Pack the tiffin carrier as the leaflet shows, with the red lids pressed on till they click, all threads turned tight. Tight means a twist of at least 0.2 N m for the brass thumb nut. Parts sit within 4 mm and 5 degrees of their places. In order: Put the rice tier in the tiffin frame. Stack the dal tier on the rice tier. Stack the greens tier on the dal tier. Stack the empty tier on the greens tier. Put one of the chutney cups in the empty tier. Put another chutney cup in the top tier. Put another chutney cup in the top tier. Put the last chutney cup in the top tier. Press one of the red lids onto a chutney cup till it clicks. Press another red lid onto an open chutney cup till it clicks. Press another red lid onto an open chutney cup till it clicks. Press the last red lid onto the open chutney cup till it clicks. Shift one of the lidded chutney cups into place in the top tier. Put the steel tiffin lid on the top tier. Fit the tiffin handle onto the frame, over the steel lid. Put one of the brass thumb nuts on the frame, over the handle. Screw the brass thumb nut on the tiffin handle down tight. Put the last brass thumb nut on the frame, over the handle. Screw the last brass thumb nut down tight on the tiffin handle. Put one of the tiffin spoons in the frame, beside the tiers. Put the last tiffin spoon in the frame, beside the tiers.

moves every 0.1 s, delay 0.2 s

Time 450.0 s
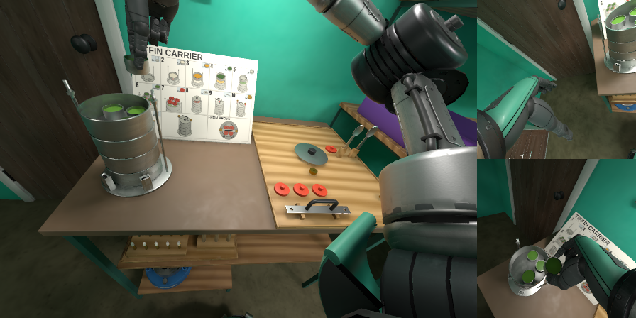C541 R450525343478596485446501584023t516519624i516570626m506545563r490542556l478542551e557507320 L398539266500600500556500417096t515512623i521394624m504394625r487393622l472396602e384532177 E465529

R469527481500485501500
R483529484500488501500
R494525489501492501500
R499515495501496500500
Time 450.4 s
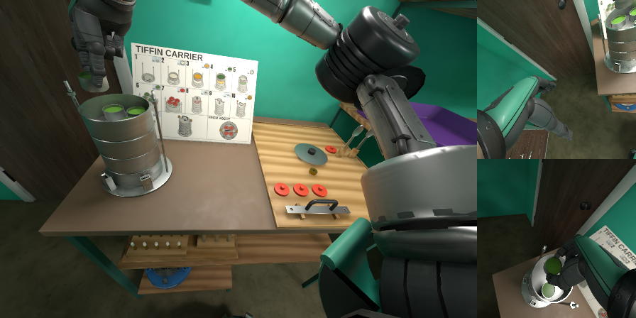C541 R434534335482596481428501570023t516519624i516570626m506545563r490542556l478542551e544509322 L398539267500600500556500417096t515512623i521394624m504394625r487393622l472396602e384532177 E465529

R501507499500499500500
R500502500
hold
hold
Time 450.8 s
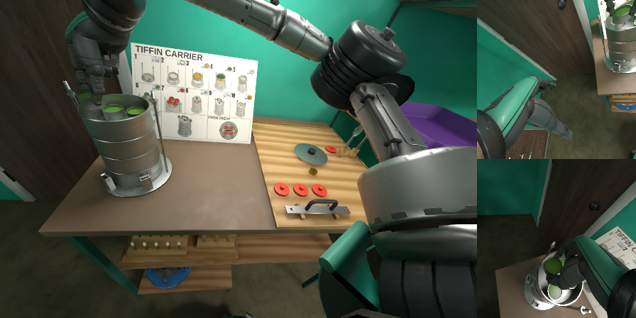C541 R433540333483597480425500566023t516519624i516570626m506545563r490542556l478542551e543512323 L398539267500600500556500417096t515512623i521394624m504394625r487393622l472396602e384532177 E465529

hold
R500512499
R500524499e503506502
R500527499e504506502
R500521500
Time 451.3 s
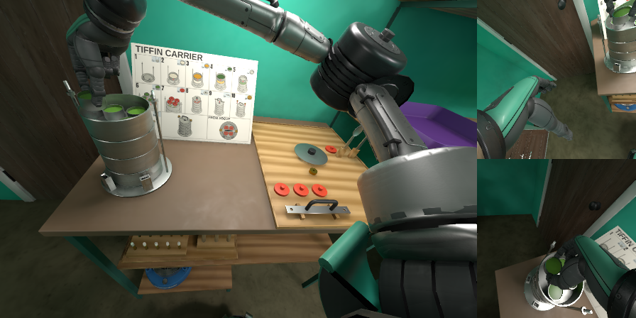C541 R433542333483597480425500566023t516519624i516570626m506545563r490542556l478542551e544513324 L398539267500600500556500417096t515512623i521394624m504394625r487393622l472396602e384532177 E465529

R501515500
R501508500
R500504499
R500503499
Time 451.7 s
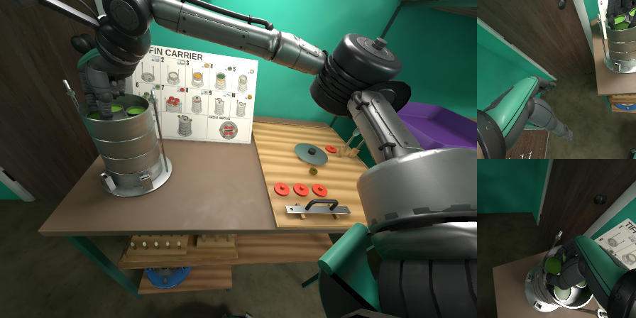C541 R433552332483597480425500566023t516519624i516570626m506545563r490542556l478542551e545516325 L398539266500600500556500417096t515512623i521394624m504394625r487393622l472396602e384532177 E465529

R500502500
hold
R500501500
hold
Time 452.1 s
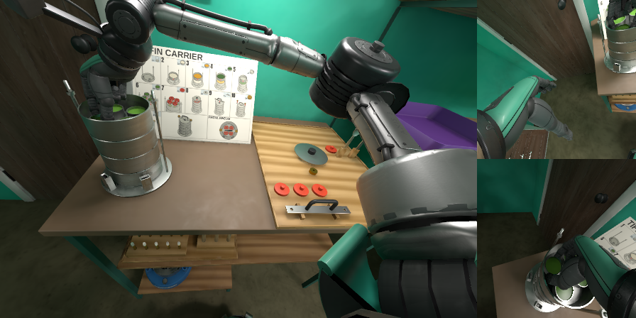C541 R433553332483597480425500566023t516519624i516570626m506545563r490542556l478542551e545516325 L398539266500600500556500417096t515512623i521394624m504394625r487393622l472396602e384532177 E465529

hold
R500500500
hold
Rt499511498r500501500
hold
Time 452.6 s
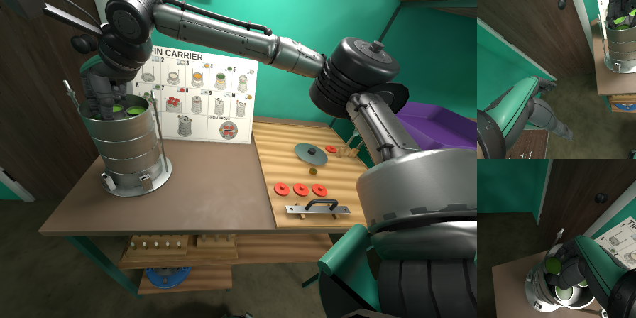C541 R433553332483597480425500566023t516519624i516570626m506545563r490542556l478542551e545517325 L398539266500600500556500417096t515512623i521394624m504394625r487393622l472396602e384532177 E465529

hold
Rt500506499i500494499
Rt501500500i500500501r500499500
Rt500499500i500501500
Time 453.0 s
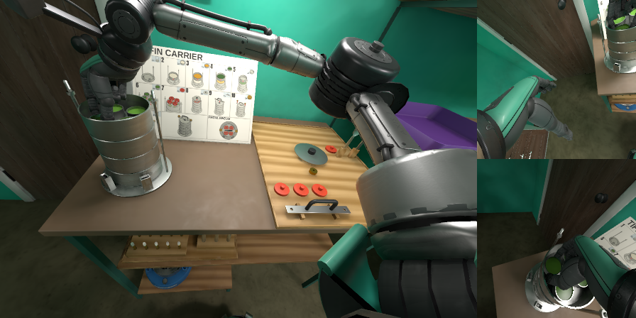C541 R433553332483597480425500566023t516519624i515570626m506545563r490543556l478542551e545517325 L398539266500600500556500417096t515512623i521394624m504394625r487393622l472396602e384532177 E465529

Rt500498500i500501500
Rt500498500i500502499
Rt500497500i500502500
Rt500496500i500504500
Rt499498500i500505500m500499504r500499502l500499501
Rt499501500m500500506r500499506l500500503
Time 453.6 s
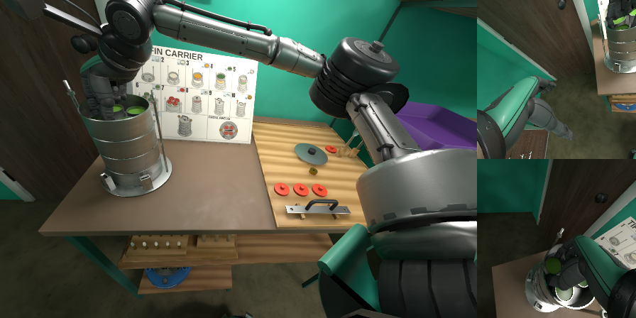C541 R433553332483597480425500566029t516515624i515574626m506545563r490542556l478542551e545517325 L398539266500600500556500417096t515512623i521394624m504394625r487393622l472396602e384532177 E465529

Rm500500506r500499506l500499504
R501493500m500500506r500499504l501497504
R501483500m500499505r500500502l501498505
R502470500i500499500m500499504r500500502
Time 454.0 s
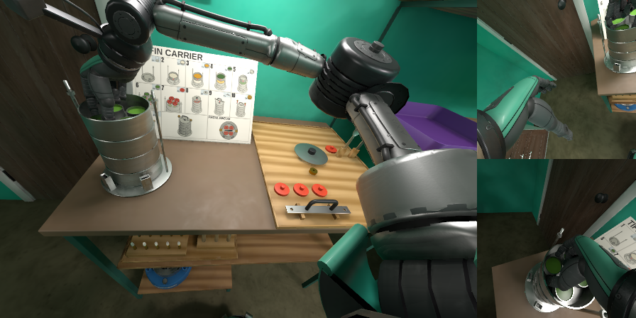C541 R433553332483597480425500566030t515516624i515578626m506544569r490541562l478541554e545517325 L398539266500600500556500417096t515512623i521394624m504394625r487393622l472396602e384532177 E465529

R505461499r500500502
R513456500m500500501r500500502l500500502e506482494
R523456500r500500502
R530458500r500500502
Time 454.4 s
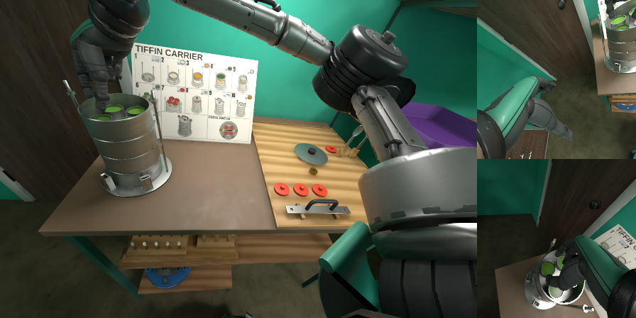C541 R435540332483597480425500566029t515516624i515577626m506543574r490540564l479539559e545513324 L398539266500600500556500417096t515512623i521394624m504394625r487393622l472396602e384532177 E465529

R533463499
R530473500
R525487500
R516497499
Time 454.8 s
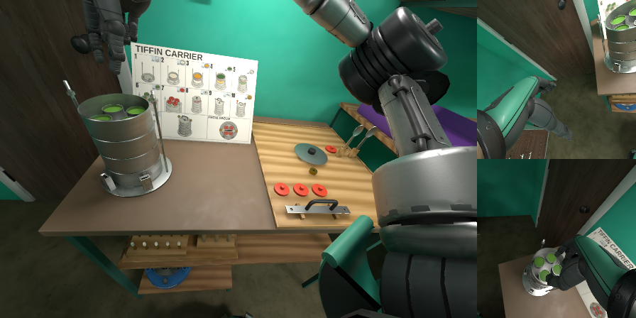C541 R447523332482596481425500566029t515516624i515577626m506543574r490540566l478539560e553508322 L398539266500600500556500417096t515512623i521394624m504394625r487393622l472396602e384532177 E465529

R507500500
hold
hold
hold
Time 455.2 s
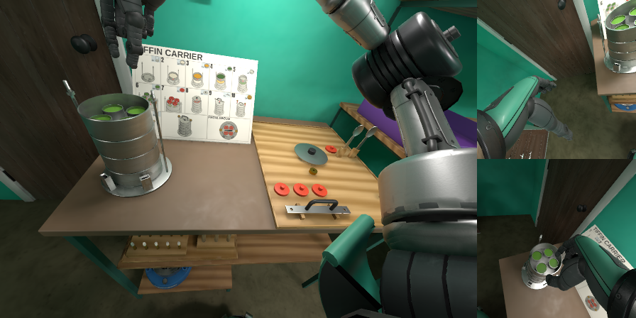C541 R453521332483596480425500566029t515516624i515577626m506543574r490540566l478539560e558508321 L398539266500600500556500417096t515512623i521394624m504394625r487393622l472396602e384532177 E465529

Ri500502500m500500501
Rt500494501i501509501m499501512
Rt500483501i505519501m499510532
Rt500476499i505524499m499538547
Rt500478498i506517499m500560539
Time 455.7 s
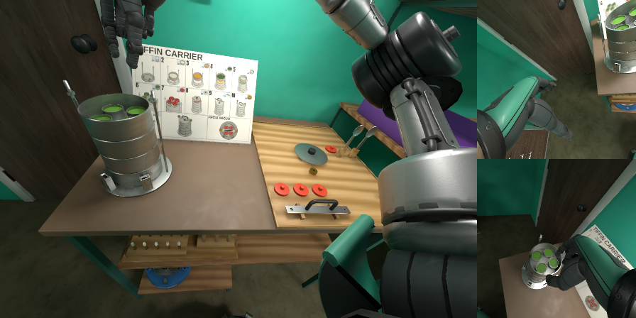C541 R453521332483596480425500566031t515515625i515579626m506543576r490540566l478539560e558508321 L398539266500600500556500417096t515512623i521394624m504394625r487393622l472396602e384532177 E465529

Ri504511498m501547520
Ri503505499m501529503
Ri502503499m501512499
Rt500499500
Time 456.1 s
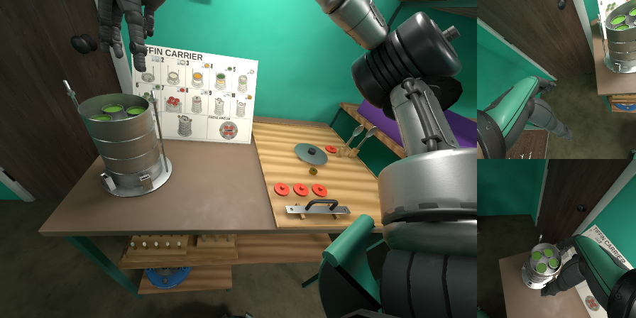C541 R453521332483596480425500566094t515490624i522603625m505595626r490540566l478539560e558508321 L398539266500600500556500417096t515512623i521394624m504394625r487393622l472396602e384532177 E465529

hold
R507503499501499500500t500505501i500492501m500492500
R519508499501497499500t500511501i500486501m500488500
R532514499502496499500t500514501i500485501m500488500e531512497
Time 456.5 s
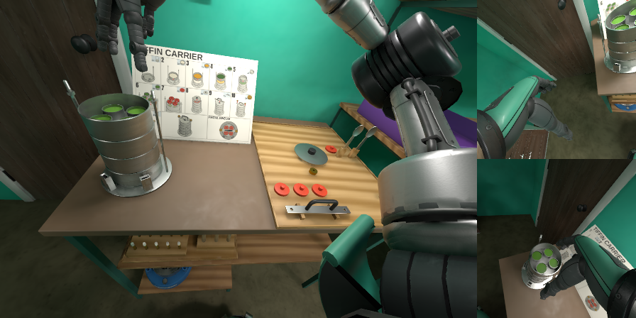C541 R453521332483596480425500566096t515488623i524606624m506606625r490540566l478539560e558508321 L398539266500600500556500417096t515512623i521394624m504394625r487393622l472396602e384532177 E465529

R541519499502495499500t500512501i500488500m500488500e538515494
R545521499503494498500i500488500m500488500e542519491
R546523499503494498500i500488500m500488500e542522488
R546523498503494498500t500501498i500488500m500488500e542523484
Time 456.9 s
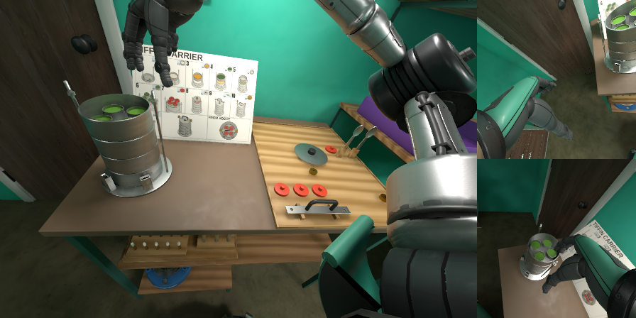C541 R465527332485597482421499562076t515500625i524590625m506593625r490540566l478539560e570514320 L398539267500600500556500417096t515512623i521394624m504394625r487393622l472396602e384532177 E465529

R546524498503493498500t500507499i500488500m500488500e541522480
R546524499503493498500t500509500i500488500m500488500
R546524499503494498500t500510500i500488500m500488500
R545526498502494498500t500511500i500495500m500489500
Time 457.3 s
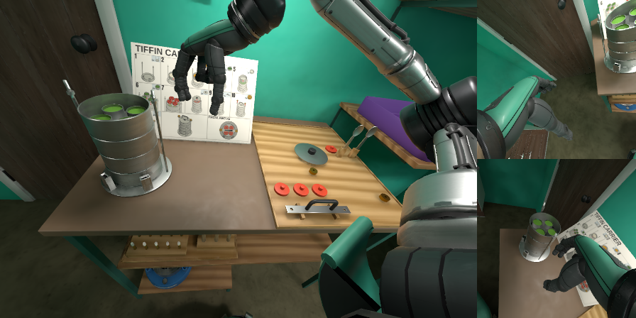C541 R485537332489598486416498554055t515506625i524575625m506577625r490540566l478539560e589523313 L398539266500600500556500417096t515512623i521394624m504394625r487393622l472396602e384532177 E465529

R544525498502494498500t500511500i500495500m500495500
R544526499503494498500t500511500m500496500
R544526499503494498500t500512500
R544528499503494498500t500503499i500497499m500496499e522520462
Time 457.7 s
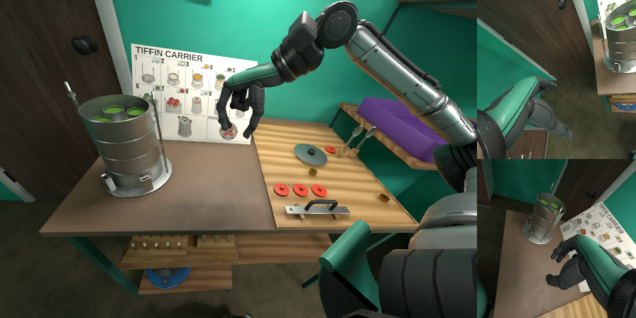C541 R507550331492599490411498545029t515520625i524564626m506564625r490540566l478539560e607536296 L398539267500600500556500417096t515512623i521394624m504394625r487393622l472396602e384532176 E465529

R543529499503494497500t500507498i499496499m500495498r500500498l501500498e519520461
R542530499503494498500t500504500i500501500m500499500r500499500l501500500e515518461
R540531499503493498500t500505500i500499500m500499500r500500499e511517461 Le500500499
R538533499503494498500t500507499i500498500m500499500r500500498l500500499
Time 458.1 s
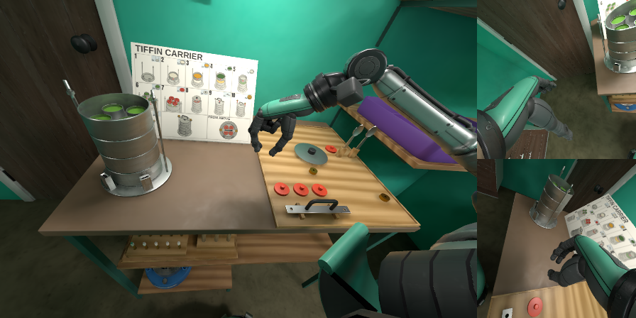C541 R524561331496600494408498538018t515527624i524561625m506561625r490540566l479539560e614541282 L398539266500600500556500417096t515512623i521394624m504394625r487393622l472396602e384532177 E465529

R533535499503494498500t499500500i500501500m500502500r500500501l500500501
R525534499503495498500r500500501
R514530500502496498500t500497501l500500501
R506521500e501503493
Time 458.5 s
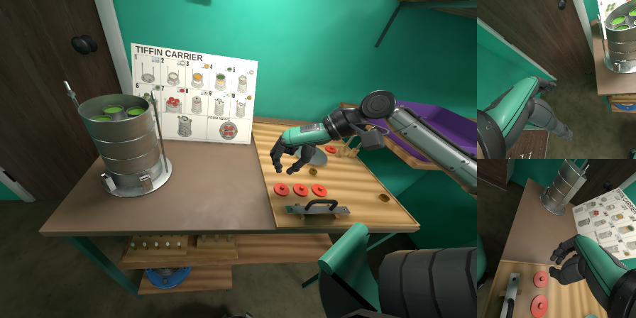C541 R540576331498600498404499530010t515534623i523559625m506560624r490540564l479539559e618548267 L398539267500600500556500417096t515512623i521394624m504394625r487393622l472396602e384532177 E465529

R502511500e501503497
R500503500e499503498
hold
R500500499
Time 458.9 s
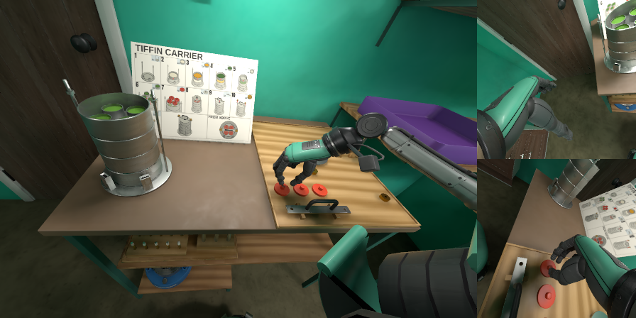C541 R545585331500600500403500526016t515531624i523562625m506562625r490540566l479539560e619549262 L398539266500600500556500417096t515512623i521394624m504394625r487393622l472396602e384532177 E465529

R500500500
hold
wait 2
R501506502
R502512505
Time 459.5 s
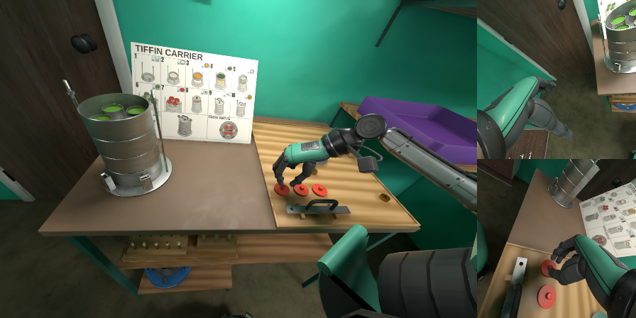C541 R544585331500600500403500526016t515531624i523562625m506562625r490540566l479539560e619549262 L398539266500600500556500417096t515512623i521394624m504394625r487393622l472396602e384532177 E465529

R502514504
R501512501
R500507500
R500503500
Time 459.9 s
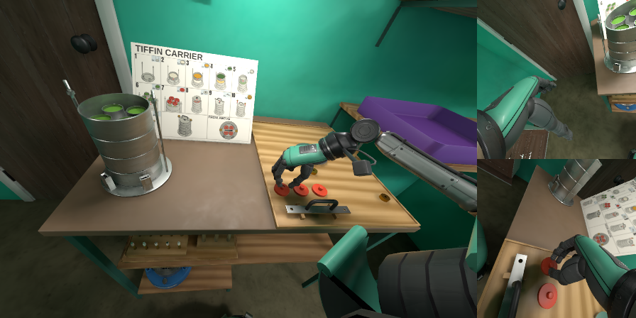C541 R545589332500600499403500526016t515531624i523562625m506562625r490540566l479539560e619549262 L398539266500600500556500417096t515512623i521394624m504394625r487393622l472396602e384532177 E465529

hold
hold
hold
Rt500506500i500496500m500496500
